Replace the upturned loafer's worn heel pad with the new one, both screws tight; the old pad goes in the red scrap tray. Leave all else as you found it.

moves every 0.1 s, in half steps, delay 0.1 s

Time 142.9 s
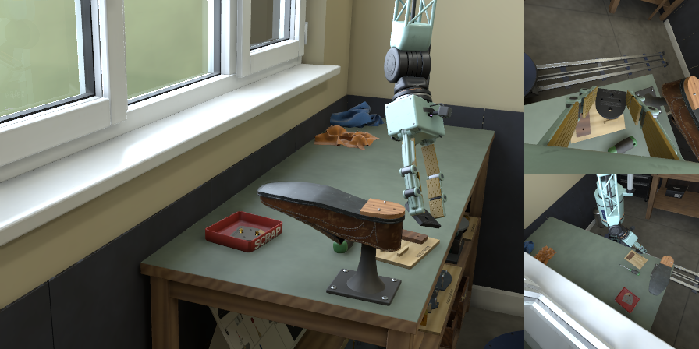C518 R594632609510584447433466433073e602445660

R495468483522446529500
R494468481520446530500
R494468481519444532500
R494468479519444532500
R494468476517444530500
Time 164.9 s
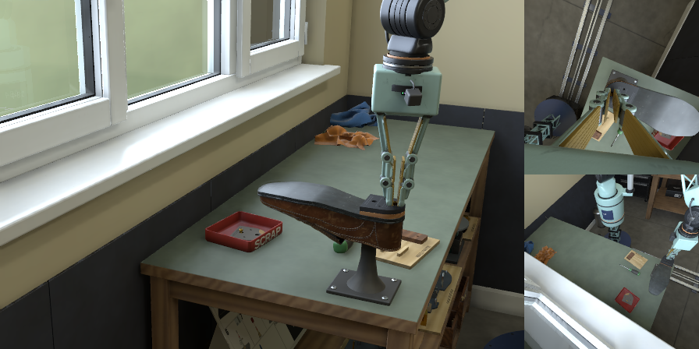C518 R566609563500600500402500521007e630440615

R500502500503572500500
R500502500501544499500
R500500500499516499516
hold
hold
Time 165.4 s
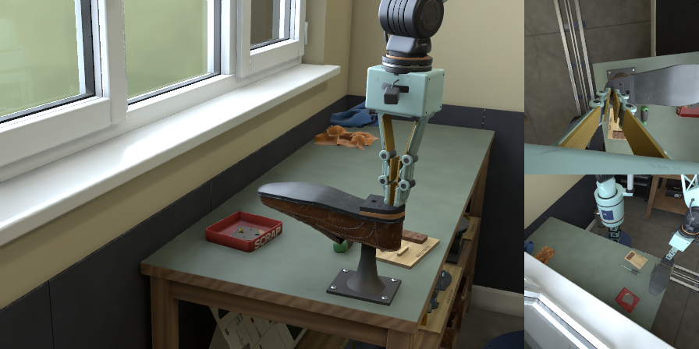C518 R567609563500600500420500560008e630441615

hold
hold
hold
R494478505500494500500
R482456516500484500500
R460452540500464500500
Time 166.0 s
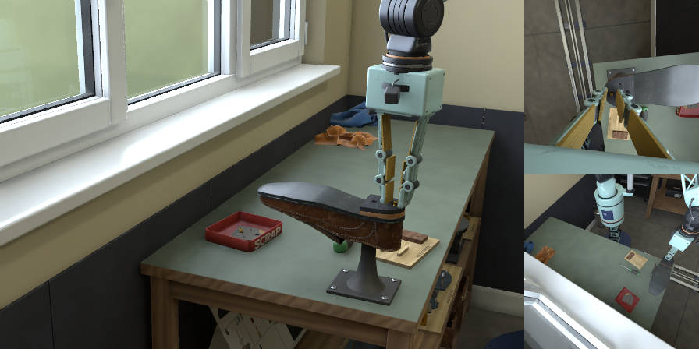C518 R566606563500600500418500557024e631438618

R439470557500444500500
R427484568501434499500
R425488570501432499500
R423494570500432500500
R420500569500430500500
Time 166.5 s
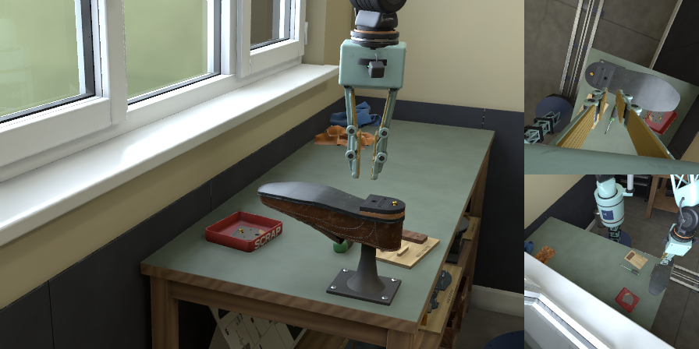C518 R551600577501600500401501513023e625437627

R420504572501428501500
R418512571500430503500
R420518569500430503500
R421524571501430504500
R424532568501430504500
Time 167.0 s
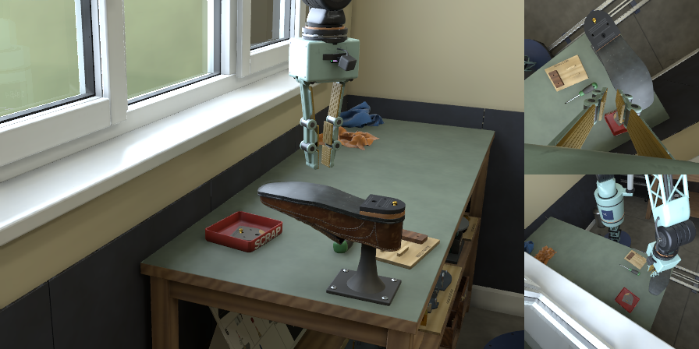C518 R530601596502600499413501450023e612444638

R426538567501430504500
R426546564500428503500
R427554563500428503500
R429562561501428504500
R433572557501426504500
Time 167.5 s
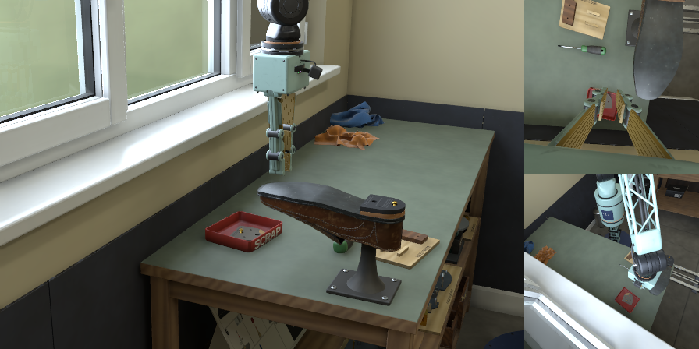C518 R510612613502600499462500407023e598457647

R436578552501426504500
R439586546500426506500
R448588538498430504500
R465586524500448506500
R483578514500466506500
